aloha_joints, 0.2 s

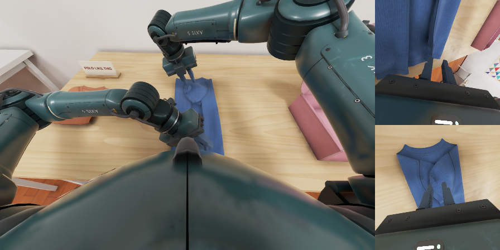R joints 105 -5 -112 62 -86 91 62, 548 -7 852, 21 -36 -91, 0 -93 37, 22. L joints 70 35 -80 134 -99 55 93, 259 -50 839, -13 -69 -71, 0 -72 69, 23. Torso joints 252. Base. Head 0 55. Camera 101 0 1169, 57 0 -82, 0 -100 0
[1.226, 0.609, -1.398, 2.337, -1.728, 0.968, 1.617, 0.20, 1.830, -0.089, -1.952, 1.083, -1.503, 1.587, 1.074, 0.20, 0.252, 0.000, 0.000, 0.000, -0.001, 0.959]

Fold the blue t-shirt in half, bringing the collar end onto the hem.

[1.300, 0.584, -1.374, 2.325, -1.641, 1.050, 1.611, 0.20, 1.851, -0.040, -1.913, 1.137, -1.491, 1.551, 1.052, 0.24, 0.252, 0.000, 0.000, 0.000, 0.000, 0.959]
